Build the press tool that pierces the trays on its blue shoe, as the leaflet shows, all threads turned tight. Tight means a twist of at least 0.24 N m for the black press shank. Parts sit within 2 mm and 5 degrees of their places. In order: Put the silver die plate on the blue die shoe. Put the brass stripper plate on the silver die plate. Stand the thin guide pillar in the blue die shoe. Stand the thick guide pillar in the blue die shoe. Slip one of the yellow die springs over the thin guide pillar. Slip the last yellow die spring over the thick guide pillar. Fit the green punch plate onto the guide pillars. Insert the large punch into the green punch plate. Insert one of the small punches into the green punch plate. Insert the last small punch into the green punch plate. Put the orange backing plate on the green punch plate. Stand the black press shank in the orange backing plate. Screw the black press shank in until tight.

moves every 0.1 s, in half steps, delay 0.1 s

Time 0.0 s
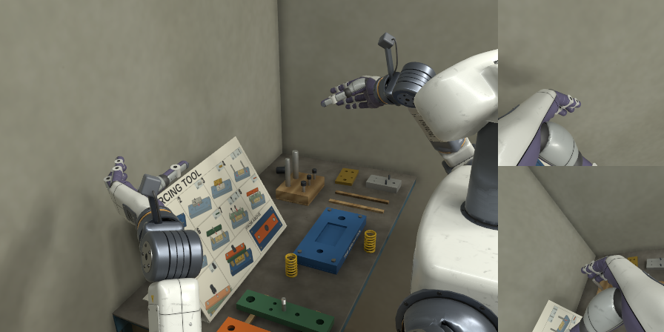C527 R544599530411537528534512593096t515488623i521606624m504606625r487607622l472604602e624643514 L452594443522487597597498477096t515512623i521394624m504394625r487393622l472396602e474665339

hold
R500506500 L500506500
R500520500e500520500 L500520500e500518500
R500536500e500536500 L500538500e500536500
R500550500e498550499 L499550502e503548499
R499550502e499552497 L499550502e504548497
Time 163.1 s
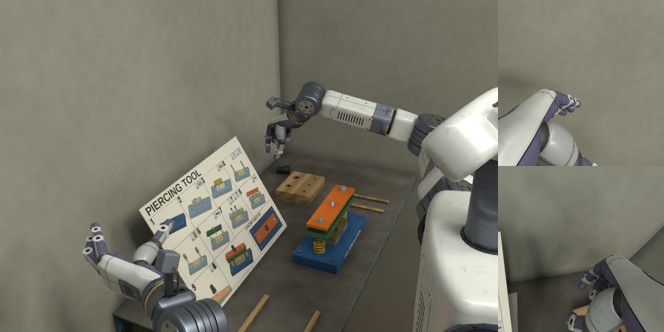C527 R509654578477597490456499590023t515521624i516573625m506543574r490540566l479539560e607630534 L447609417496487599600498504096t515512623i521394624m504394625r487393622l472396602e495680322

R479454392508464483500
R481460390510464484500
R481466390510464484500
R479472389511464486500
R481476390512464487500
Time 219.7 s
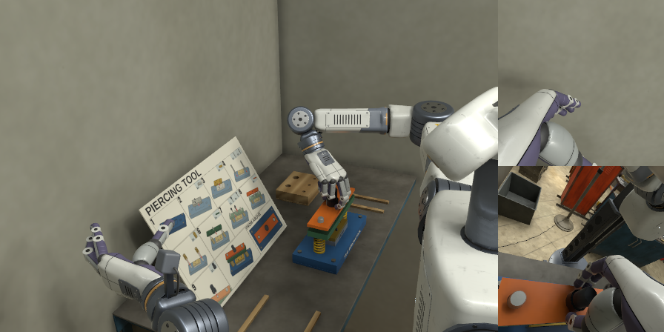C527 R546669531500600501560500420038t515520624i524572625m506573626r490540566l478539559e606621534 L447610417496487599600498504096t515512623i521394624m504394625r487393622l472396602e495680322

R501498501500488500500e494490500
R500500500500488500500
R500500500500490500500
R500502500500490500500e492488500
R500500500500488500500
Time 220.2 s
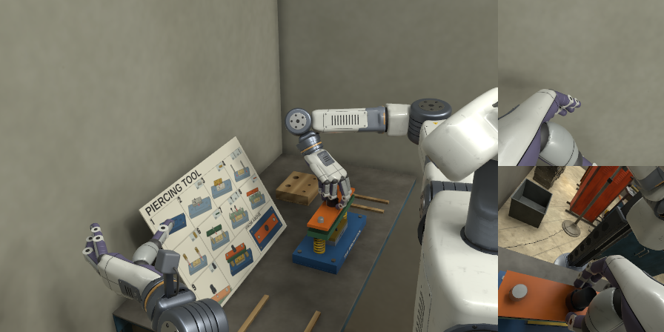C527 R546669531500600501568500427038t515520624i524572625m506573626r490540566l478539559e604619534 L447609417496487599600498504096t515512623i521394624m504394625r487393622l472396602e495680322

R500500500500488500500
hold
hold
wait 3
R500502500
hold
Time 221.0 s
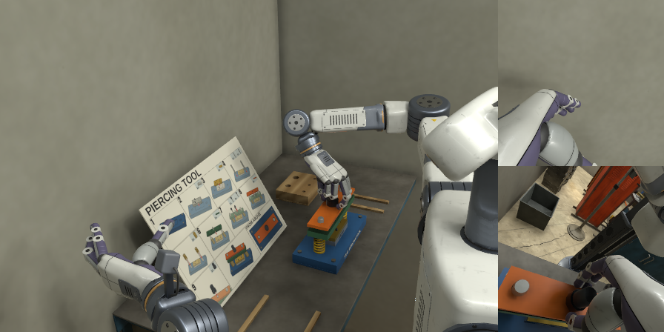C527 R546669531500600500571500430038t515520624i524572625m506573626r490540566l478539559e604617534 L447609417496487599600498504096t515512623i521394624m504394625r487393622l472396602e495680322

hold
hold
R499500501500504500500t500505500i500495500m501494499e499492499
R497500503500516500500e503486497
R499500501500544500500t500505500i500495500m500494500e514454488
R500498500500572500500t500504500i500495500m500495500e526436481
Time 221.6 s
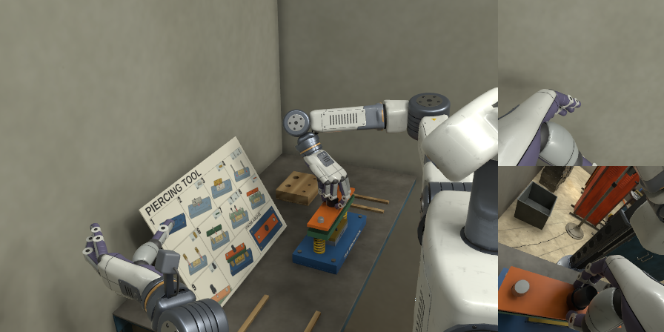C527 R545670531500600500561500421028t515525624i524568625m507568625r490540566l478539559e604613533 L447609417496487599600498504096t515512623i521394624m504394625r487393622l472396602e495680322

R501498501501590501500t500504500i499500500m500495500
R501498501501594501500t500501500i499499500m500498500
R501500501500598503500t501513497i499493498m499493497r500500499l501500499
R501500501499602501500t502524492i498486496m499487494r500500497l501501497
R501500501500602500500t503527490i498485495m499485493e574476460
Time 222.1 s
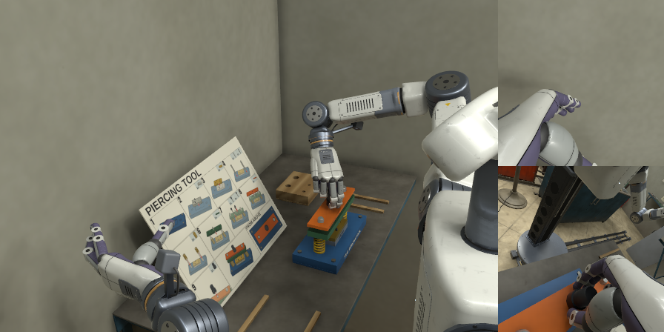C527 R546669531500600501491501400024t515527624i524566625m506567626r490540565l479539559e617598525 L447609417496487599600498504096t515512623i521394624m504394625r487393622l472396602e495680322

R501500501501604501500t502525491i498487496r500500497l501500497e585500460
R500498500500602503500i498486496r500500497l500500498e590508456
R500498500501602501500t502524492l500500498e580496449
R500500500501602501500t502523492m500486494r500500497l500500498
R501500499501604501500t501521493i498487496m500487495l500501498e544450437
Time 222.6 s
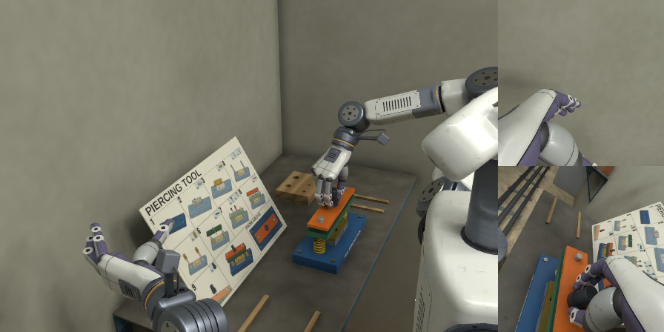C527 R546670531500600501411501455023t516528624i524566625m506566625r490540560l479540554e636596513 L447609417496487599600498504096t515512623i521394624m504394625r487393622l472396602e495680322

R501498499500602500500t501520494i499488497r500501497l500501498
R500498500500596500500t501518494i499489497m499488496l500501498
R500500500501578501500t501517495i499490497m499488496r500501498
R499498499503540500500t501516495m499489496r500501498l500501499
R500498500500512500500t501515496i498491498
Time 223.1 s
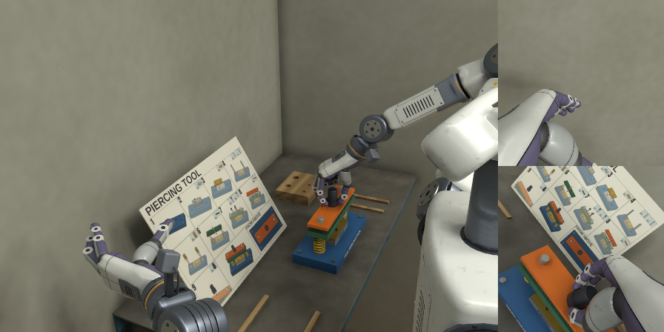C527 R546669531500600501403500524023t515528624i525565625m506567626r490541557l478541551e630573499 L446610417496487599600498504096t515512623i521394624m504394625r487393622l472396602e495680322

R501500501500500500500i498492498r499501499
Rm500490496r499502499
Rt501515496
Rt501512497i499494498m500492497
R500500500500494500500t500505499i500498499m500497499r500499500
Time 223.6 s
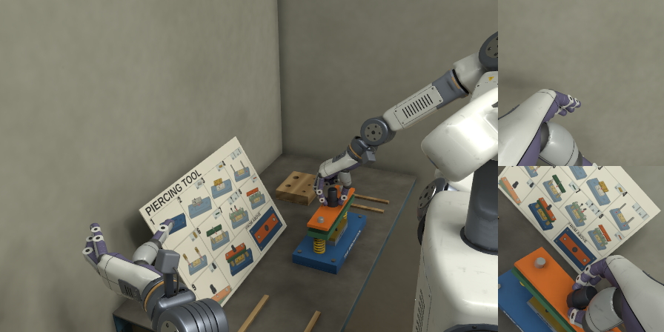C527 R546670531500600500403500525023t515528624i524565626m506566626r490543556l478542551e630573499 L447609417496487599600498504096t515512623i521394624m504394625r487393622l472396602e495680322

R500500500500486500500t500499500i500501500m500501500e524532515
R500500500500468500500t500497500i500503500m500503500e550574531
R499500501501450499500t500496500i500505500m500505500
R499500501500438500500t499494500i500507500m500506500r500498503l500500502
R499500501499424499500t499494500i500505500r500499506l501498505
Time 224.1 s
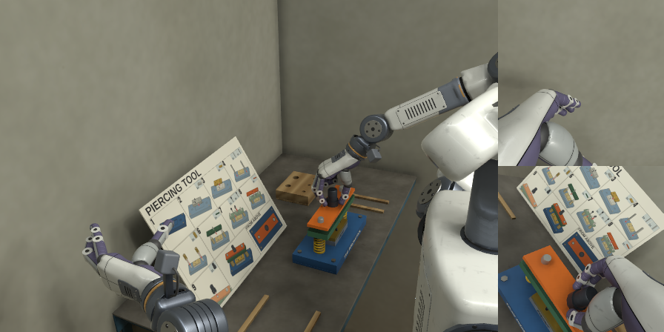C527 R546669531500600501400500493033t516523625i524571625m506571626r490541557l478542551e640591507 L447609417496487599600498504096t515512623i521394624m504394625r487393622l472396602e495680322

R499500499499410499500t499497500m500502499r500499505l500499503
R499500499501400499500t499500500m500500499l501498505e463576562
R500500500501394499500t500501500r500500502l501499504
R500500500500396497500r500500502
R500500500499396499500r500500502l500500502
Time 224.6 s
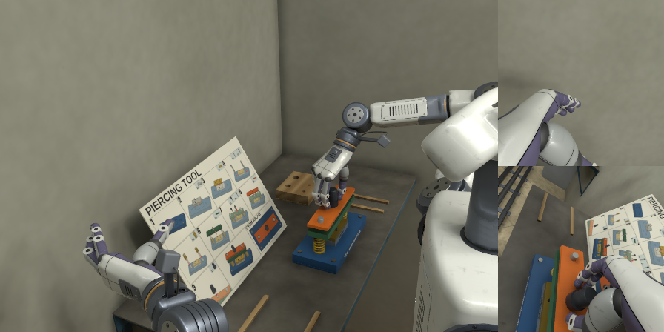C527 R546669531500600501441501419038t515520625i524573625m506573625r490540563l479539558e631611522 L447609417496487599600498504096t515512623i521394624m504394625r487393622l472396602e495680322

R500502500500398497500r500500502
R501502499500396497500r500500502
R501502499500396497500i499499500r500500502
R500502500500396497500
R500502500501422499500
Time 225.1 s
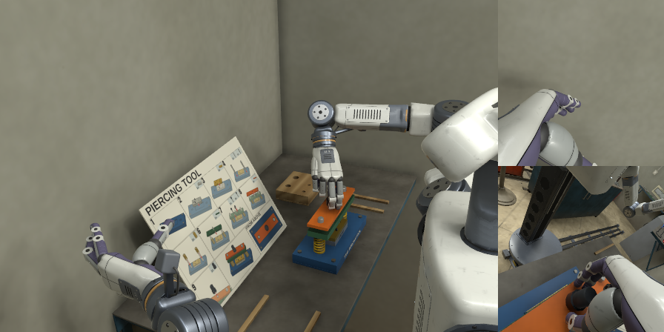C527 R546669531499600500519500402038t515520625i524573625m506573625r490540566l478539559e612624533 L447609417496487599600498504096t515512623i521394624m504394625r487393622l472396602e495680322

R500502500501458499500
R503500500501482499500
R503500500501490499500
R501500501501490499500e494490500 Le501500499
R500500500500490500500e494484500
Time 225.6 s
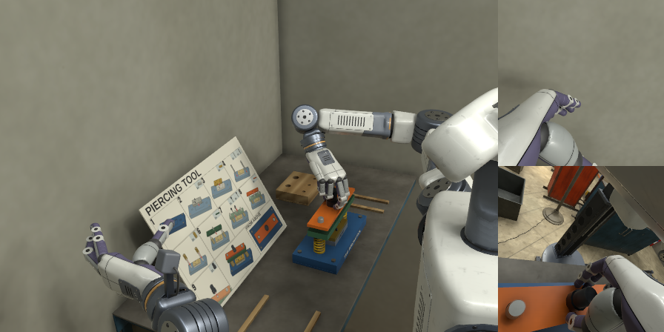C527 R546669531500600501548501412037t515520625i523572625m506573625r490540566l478539559e608627534 L447609417496487599600498504096t515512623i521394624m504394625r487393622l472396602e495680322

R500502500500488500500e494478500 Le503498497
R500500500500488500500e493480499
R500502500500488500500e496480499
R499500499500488500500e492484500
R499500499500488500500e494488500
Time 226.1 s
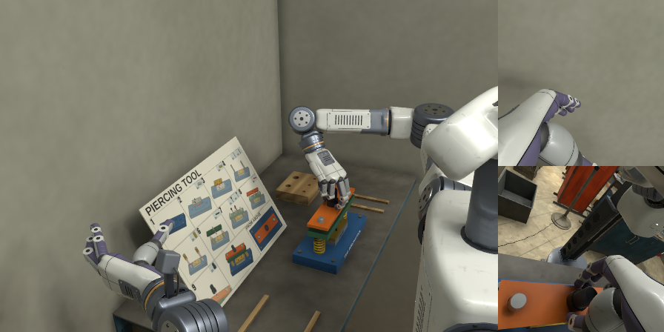C527 R546670531500600501558501418037t515520625i523572625m506573625r490540566l478539559e606622534 L447610417496487599600498504096t515512623i521394624m504394625r487393622l472396602e495680322

R500500500500490500500e494490500
R501500501500490500500e494492500
R500500500500490500500e494492500
R500500500500488500500e494490500
R500500500500488500500
